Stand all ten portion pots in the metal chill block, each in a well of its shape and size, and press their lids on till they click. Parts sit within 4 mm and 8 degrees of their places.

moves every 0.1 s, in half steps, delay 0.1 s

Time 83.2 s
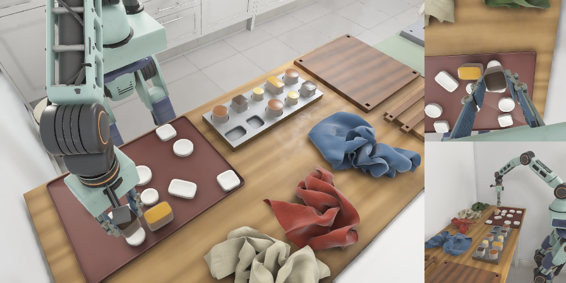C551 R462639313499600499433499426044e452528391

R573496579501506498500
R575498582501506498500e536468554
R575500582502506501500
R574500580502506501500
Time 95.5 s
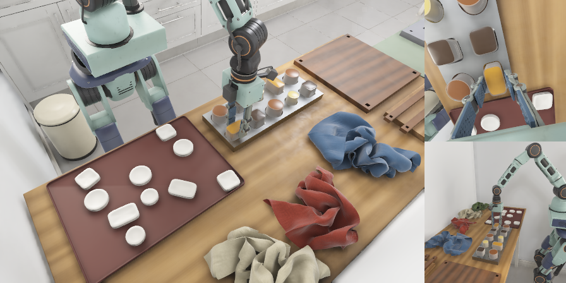C551 R523653385500600499560499420054e472519419

hold
hold
R500488500
R500462500
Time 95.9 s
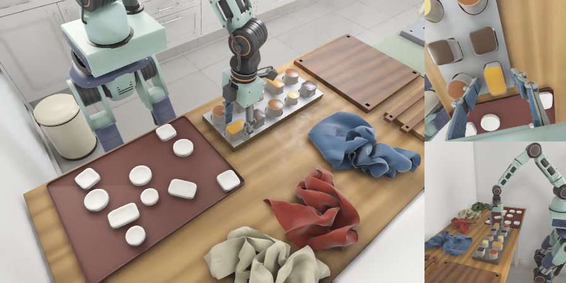C551 R522653385500600499560500420070e472519419

R490440497500504500500
R474428494500512500500e463462529
R447440485500520500500
R419468478502526501500
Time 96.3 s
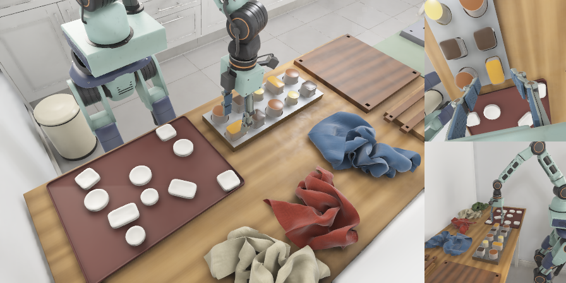C551 R519639384500600499555499417070e463511424

R399492470502532501500
R394504470502532501500
R402518473501532503500
R406540473501532503500
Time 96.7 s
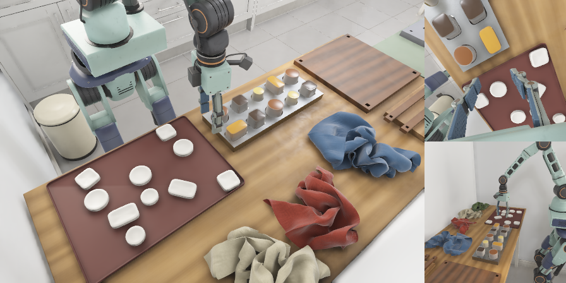C551 R497638378500600500534500406070e454507424

R428560478502528501500
R455576487500522500500
R479568494499514502500
R494544499499506502500
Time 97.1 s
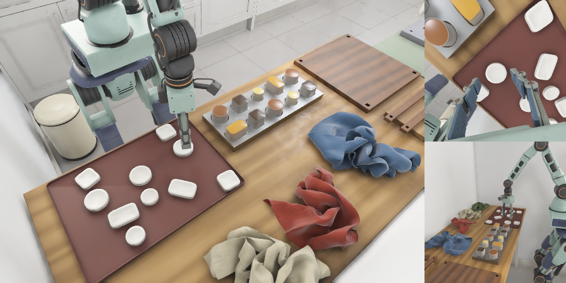C551 R484652374500600501515501401070e456511416

R500520500
hold
hold
hold
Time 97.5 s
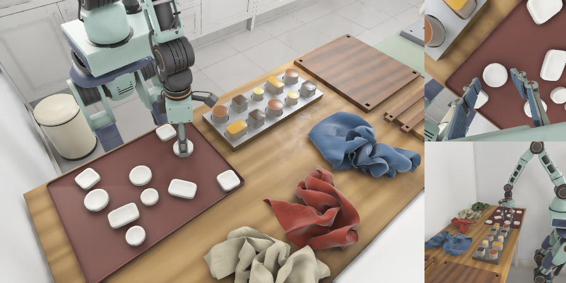C551 R483656374499600500514500401070e457513414

R500506500
R500512500
R501520498
R500524500
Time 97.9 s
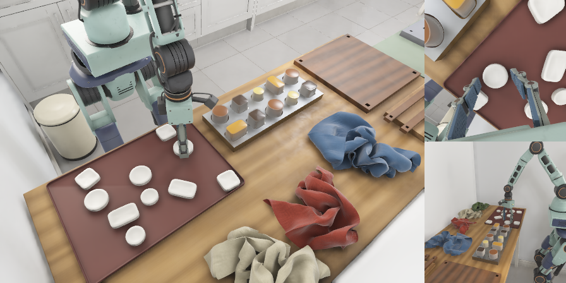C551 R483659374499600500514500401070e459514413

R500516500
hold
hold
hold
R500500500500500500460
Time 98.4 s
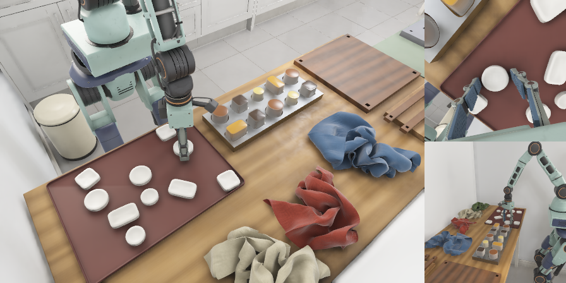C551 R483660374499600500514500401070e459515412

R500500500500500500460
R500500500500500500460
R500500500500500500460
R500500500500500500490
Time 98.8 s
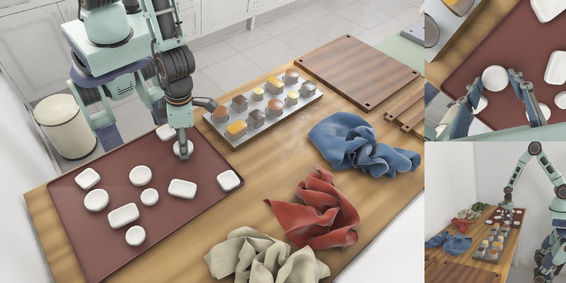C551 R483660374499600500514500401058e459515412

R500500500500500500490
R500496500500500500490
R501476503
R508454506
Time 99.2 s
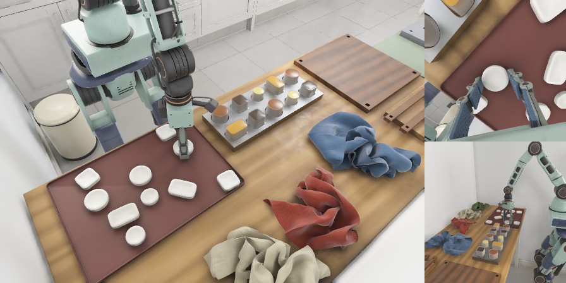C551 R484657374500600500514500401058e458514413

R524434519500506500500
R542426532500510500500
R559436547500514500500
R570454557502518501500
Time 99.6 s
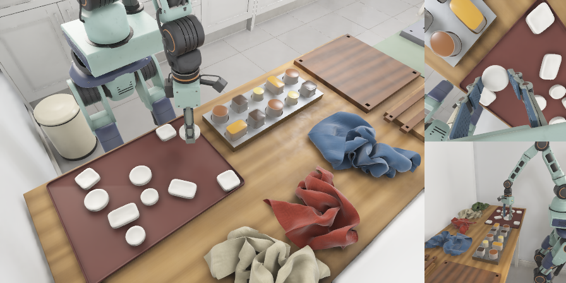C551 R492644381500600499507499400058e456507425

R576472563502520501500
R580484564502520501500
R581492565500520500500e535508533
R581498565501520498500e538510532
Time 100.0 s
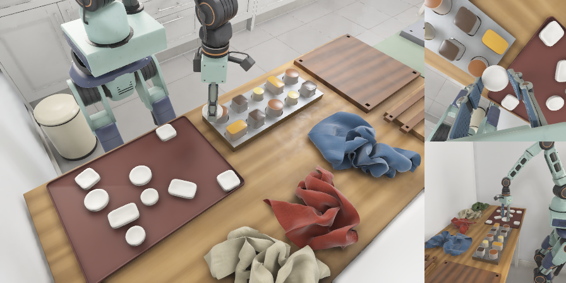C551 R509639395499600500492500400058e461507433

R582500568501520498500
R581500565501520498500
R581500565501520498500
R581500567501520498500
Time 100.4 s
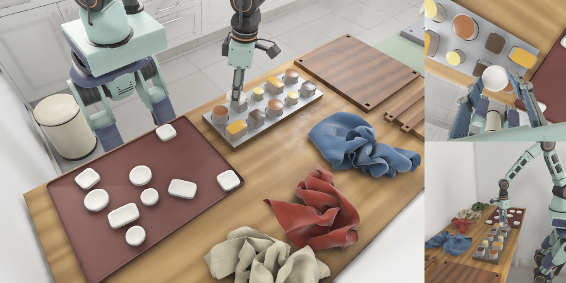C551 R527639409499600500476500403058e470510439

R581500565500520500500
R581500565500520500500
R581500565501520498500
R581500567501520498500
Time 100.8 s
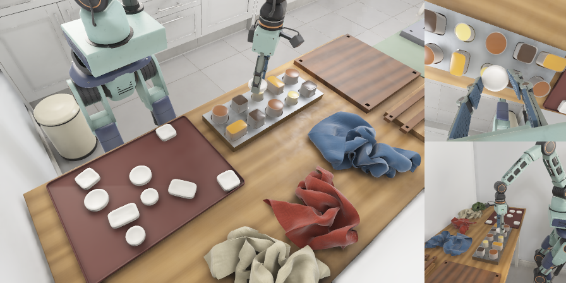C551 R545639424499600500461499408058e480516446

R580502564501520498500
R580504564501520498500
R580504564501520498500
R580506564501518498500
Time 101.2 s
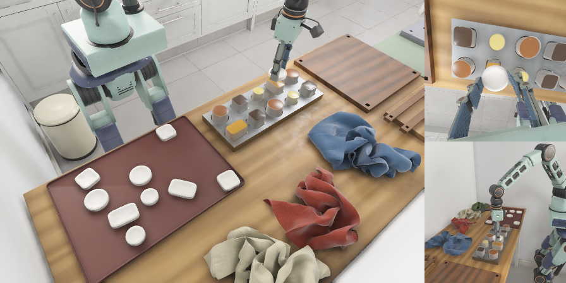C551 R563640438499600500447499415058e490525453

R572512558501516498500e543550535
R560518550501512498500
R535520529
R512518508501502498500
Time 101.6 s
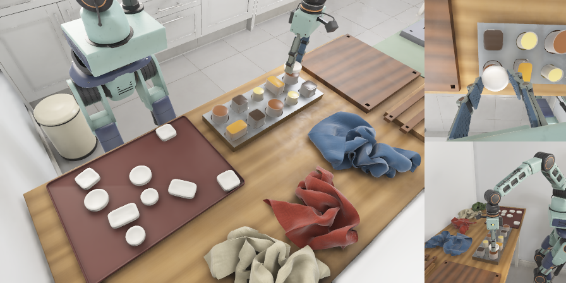C551 R576644448499600500440499420058e498535459

R500510500
R498504499
hold
hold
R501506498
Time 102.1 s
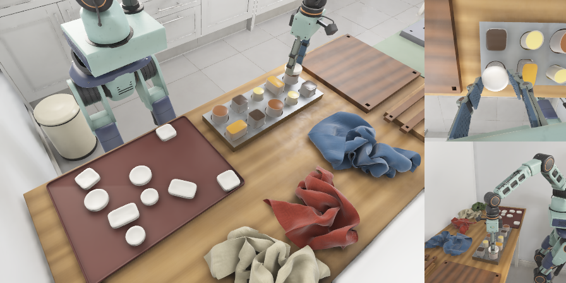C551 R575645448499600500439500420058e498535459

R501514498497500501500
R501520498
R500518500
R500510500
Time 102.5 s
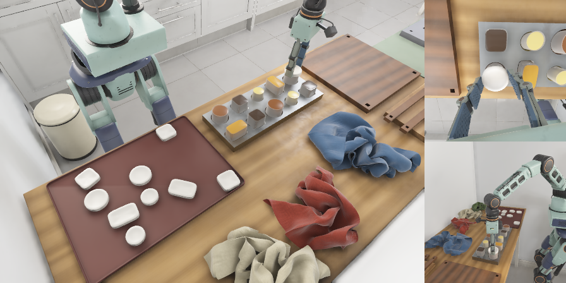C551 R576648448499600499439499420058e499537459

hold
hold
R500500500500500500510
hold
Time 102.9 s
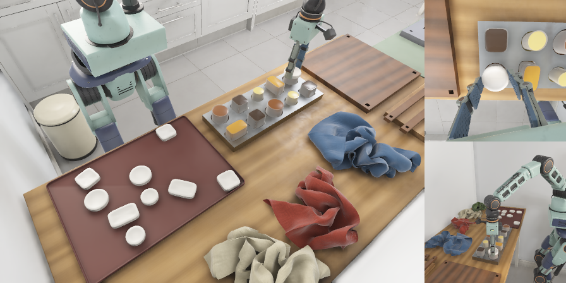C551 R576648448499600499439499421062e499538459

hold
hold
R500496500
R496478498
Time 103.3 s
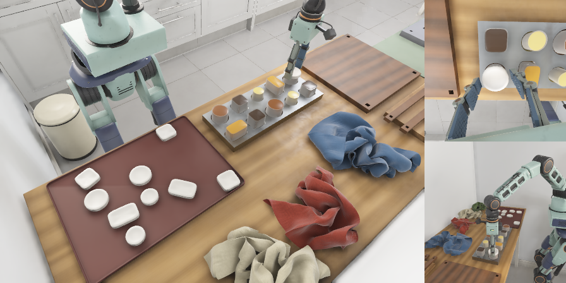C551 R576648448499600499439499421068e499537459

R487460494
R458462477500502500500
R427478459500504500500
R410488448500506500500
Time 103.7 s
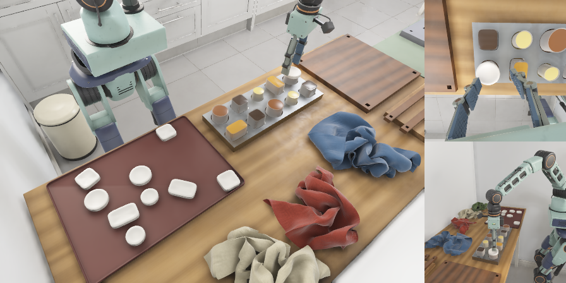C551 R567641443499600499438499421068e492528457

R406494446500506500500
R408498447501506503500
R408498447501508503500
R408498447499508502500
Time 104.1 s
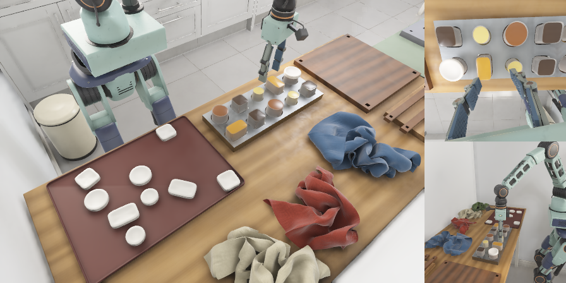C551 R546641432500600500434500425068e480516452

R407498449499508502500
R408500447499508502500
R408500447499508502500
R408500447501506503500
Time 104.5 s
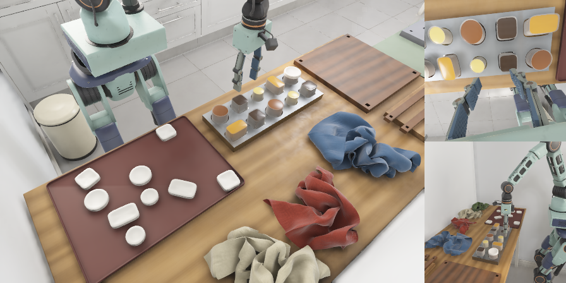C551 R523640419500600500430500429068e469509448

R406500446501506503500
R410500448499508502500
R407500449499508502500
R408500447499508502500
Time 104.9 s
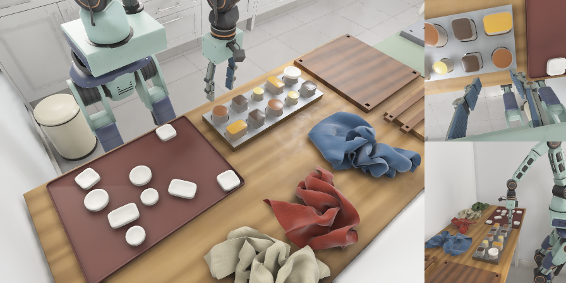C551 R505640409500600500426500432068e459504443

R408502447499508502500
R408506447499508502500e470492488
R409512450499506502500e479496485
R409522450499506502500e487500473
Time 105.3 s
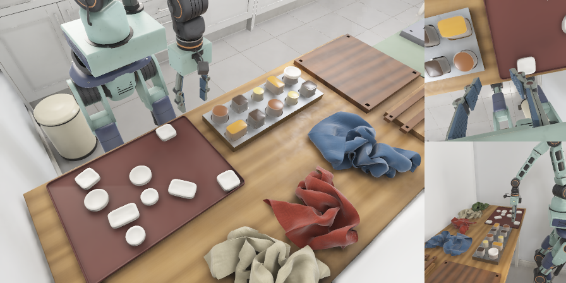C551 R485642398500600500423500437068e452502439

R415532451499508502500e498506463
R434550463499506502500e517518453
R454560475499504502500e529526445
R479548488e525522459
